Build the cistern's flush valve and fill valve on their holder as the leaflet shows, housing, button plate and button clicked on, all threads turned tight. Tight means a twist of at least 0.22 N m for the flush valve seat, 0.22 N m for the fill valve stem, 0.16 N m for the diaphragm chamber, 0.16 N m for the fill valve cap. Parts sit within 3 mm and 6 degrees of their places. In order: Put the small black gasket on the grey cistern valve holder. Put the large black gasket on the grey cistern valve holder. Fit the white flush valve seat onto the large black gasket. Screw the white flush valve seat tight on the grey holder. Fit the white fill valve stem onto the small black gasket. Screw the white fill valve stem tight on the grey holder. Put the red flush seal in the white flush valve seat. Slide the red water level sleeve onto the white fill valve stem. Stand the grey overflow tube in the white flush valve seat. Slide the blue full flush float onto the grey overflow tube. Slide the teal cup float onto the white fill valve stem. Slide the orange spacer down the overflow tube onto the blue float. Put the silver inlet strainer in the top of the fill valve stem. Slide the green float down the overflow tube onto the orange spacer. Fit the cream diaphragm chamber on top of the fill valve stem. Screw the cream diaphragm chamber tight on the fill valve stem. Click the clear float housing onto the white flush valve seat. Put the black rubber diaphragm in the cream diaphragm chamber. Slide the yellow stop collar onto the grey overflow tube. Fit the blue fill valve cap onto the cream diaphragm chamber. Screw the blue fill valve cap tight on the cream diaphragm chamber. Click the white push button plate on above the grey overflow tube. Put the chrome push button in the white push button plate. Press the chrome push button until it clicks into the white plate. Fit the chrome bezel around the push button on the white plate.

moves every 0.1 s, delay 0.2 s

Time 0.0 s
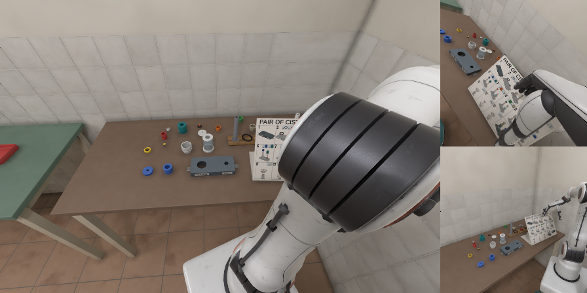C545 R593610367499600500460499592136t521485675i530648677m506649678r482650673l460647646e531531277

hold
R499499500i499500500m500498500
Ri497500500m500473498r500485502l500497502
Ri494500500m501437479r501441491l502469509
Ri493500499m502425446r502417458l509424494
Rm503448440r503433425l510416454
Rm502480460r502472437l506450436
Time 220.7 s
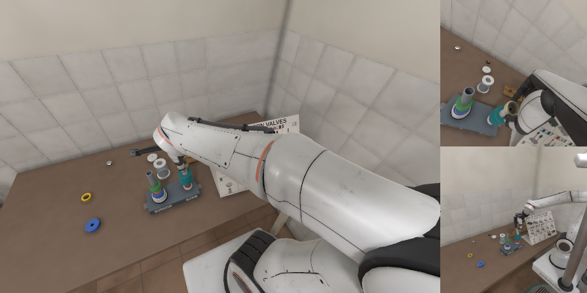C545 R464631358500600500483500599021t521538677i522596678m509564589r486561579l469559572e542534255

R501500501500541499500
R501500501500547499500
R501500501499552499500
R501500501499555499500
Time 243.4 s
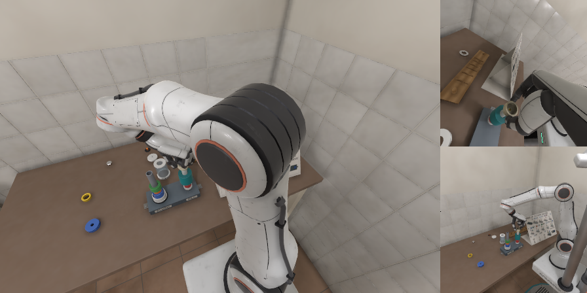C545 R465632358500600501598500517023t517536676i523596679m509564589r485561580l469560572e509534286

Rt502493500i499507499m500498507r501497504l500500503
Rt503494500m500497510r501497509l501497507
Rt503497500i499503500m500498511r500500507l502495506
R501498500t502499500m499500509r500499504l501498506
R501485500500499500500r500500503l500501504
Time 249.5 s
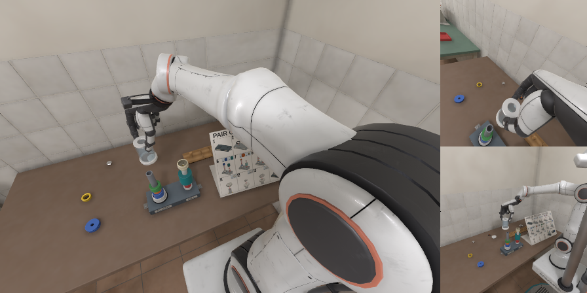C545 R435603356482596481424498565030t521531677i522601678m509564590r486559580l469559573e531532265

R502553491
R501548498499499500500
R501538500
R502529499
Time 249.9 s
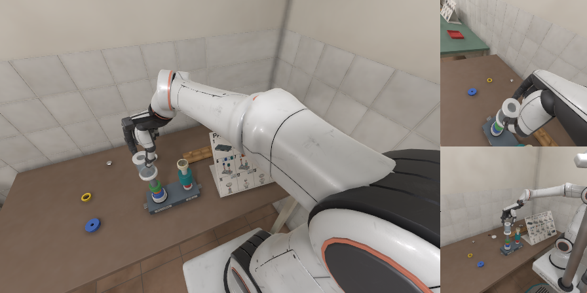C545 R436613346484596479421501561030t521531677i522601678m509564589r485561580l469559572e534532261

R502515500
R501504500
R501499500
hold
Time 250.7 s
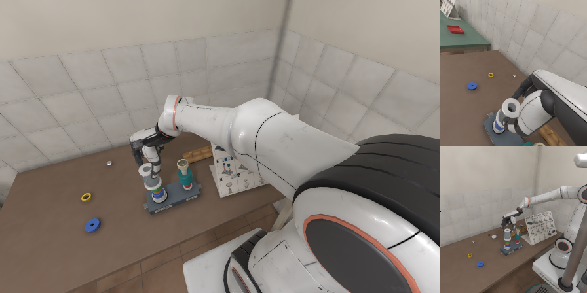C545 R436626346484596479421500561030t521531677i522601678m509564589r485561580l469559572e532532264

R501505500
R501505500
R501505500
R501505500
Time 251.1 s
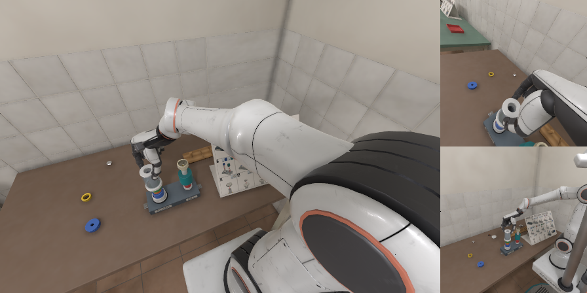C545 R436628346484596478420501561030t521531677i522601678m509564589r485561580l469559572e531532264

R501504500
R501505500
R501505500
R501505500
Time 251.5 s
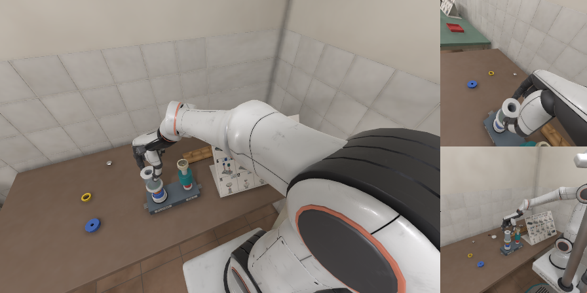C545 R436631346484596479420500561030t521531677i522601678m509564589r485561580l469559572e531532265

R501505500
R501505500t503526494
R501504500
R501502500
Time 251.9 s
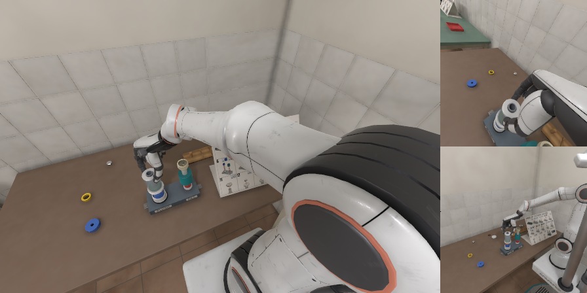C545 R436633346484596479420500561029t521532676i522600678m509564589r485561580l469559572e530531266

hold
hold
R500509500
R500519500t504526494i503475494
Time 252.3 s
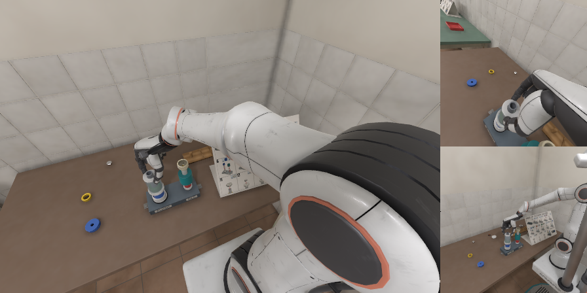C545 R436635346484596479421500561029t521532676i522600678m509564589r485561580l469559572e530531267

R500522499
R501519499
R501514500501500500500
R501510500
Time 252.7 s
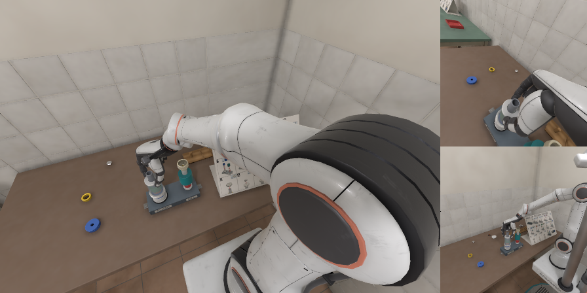C545 R436641346484596478420501561029t522533677i522601678m509564589r485561580l469559572e528531270

R501504500
hold
hold
hold
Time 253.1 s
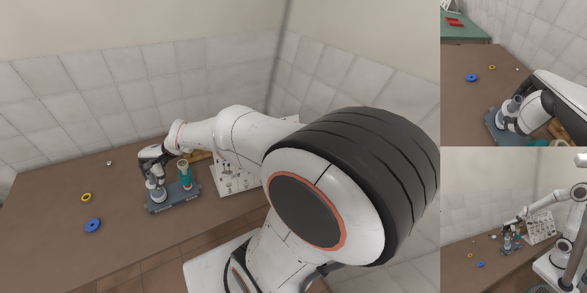C545 R436645346484596479420500561029t523533677i522601678m509564589r485561580l469559572e526531272

R501505499
R501507499
R501509499t501525494
R501511499
R501513499
R501515499
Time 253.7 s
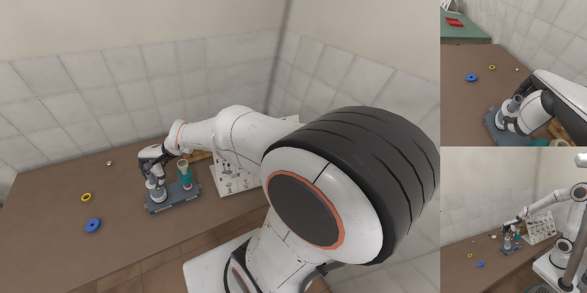C545 R436645346484596479420500561029t524532677i522601678m509564589r485561580l469559572e526531272

R501517499
R500500500
R500499499
hold
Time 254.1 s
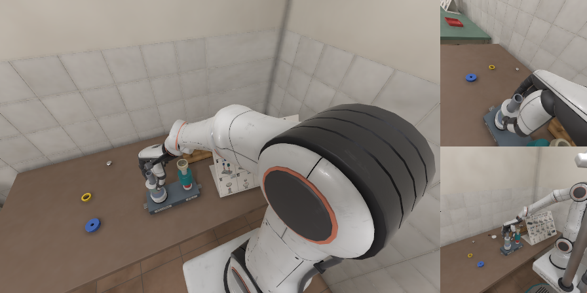C545 R436646347484596479420500561030t525531676i523600678m509564589r485561580l469559572e525531273

hold
hold
hold
R501500499
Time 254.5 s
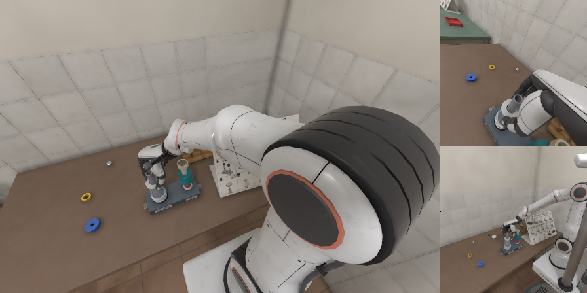C545 R436645346484597479420500561029t524532677i522600678m509564589r485561580l469559572e526531272

hold
R501499499
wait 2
R501500499500499500500t500519496i502481496
Rt500507499i500493499
Rt500499500i500501500
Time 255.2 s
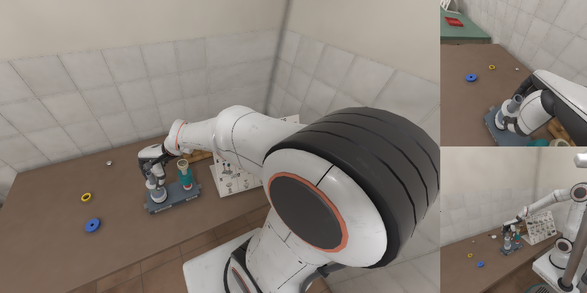C545 R436645346484597479420500561029t523532677i522600678m509564589r485561580l469559572e526531271

Rt500499500
Rt500498500i501501500
Rt500498500i500501500
Rt500494500i501505500m500499503r500499502l500499502
Rt499491500i500510500m500499508r500500505l500500504
Rm500499508r500498505l501497507
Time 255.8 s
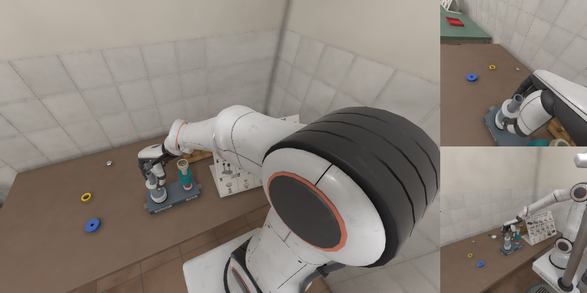C545 R436645346484597479420500560034t523529677i522604678m509564589r485561580l469559572e526531272

Rt498496500i499504500m500500509r501496506l502496506
Rt499499500m500499508r500497506l501498506
R501488500m500499507r500498505l501500505
R500473501i500499500r500500503l501500503
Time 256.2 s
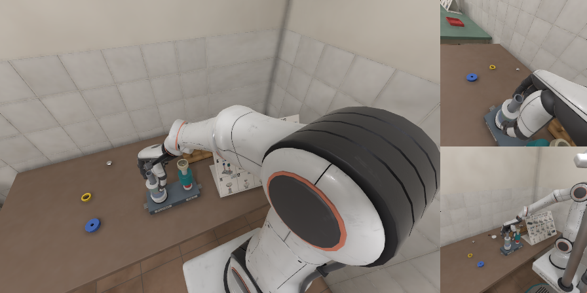C545 R436645346485597479420500560046t522521677i522613678m509563600r486557587l469555580e526531272

R499457503500501500500r500500503l501500502
R497449507500503499500t500502500i500498500r500501503
R491455520502508498500t500507500i500493500
R483469535503513497500t500512500i500488500
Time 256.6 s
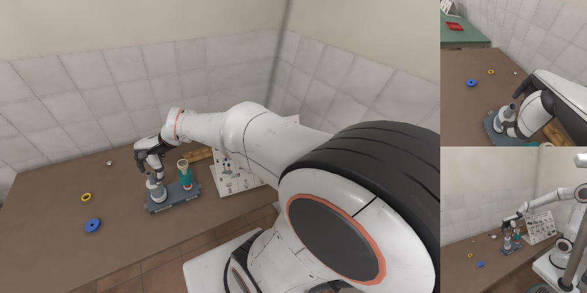C545 R436632347484597479421500561045t522521677i521612678m509562605r486556592l470556584e529531267

R477486545503515496500t500512500i500487500
R475497550503516496500t500511500i500486500
R474505552504516497500t500510500i500493500
R474510551504516497500t500508500i500493499
